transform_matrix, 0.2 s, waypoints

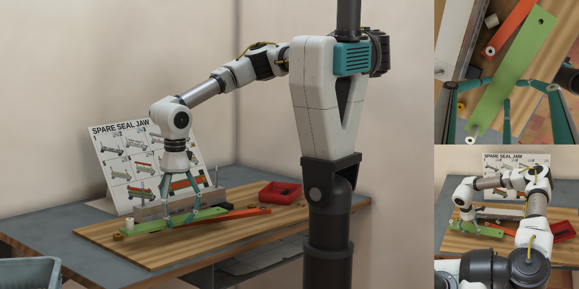R 460 40 64, 0 0 -100, -97 25 0, 57, tips 0 -44 199, 24 17 198, -26 16 198. Base. Camera -739 1330 674, 62 -76 -22, -77 -63 0
matrix: -0.255 -0.967 -0.001 0.460 -0.967 0.255 0.002 0.040 -0.002 0.002 -1.000 0.064; gripper: 0.057; thumb: 0.000 -0.044 0.199; index: 0.024 0.017 0.198; middle: -0.026 0.016 0.198
base: 0.000 0.000 0.000

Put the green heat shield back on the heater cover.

matrix: -0.254 -0.967 0.000 0.461 -0.967 0.254 0.001 0.038 -0.001 0.001 -1.000 0.114; gripper: 0.042; thumb: 0.000 -0.016 0.194; index: 0.018 -0.004 0.194; middle: -0.022 -0.002 0.195
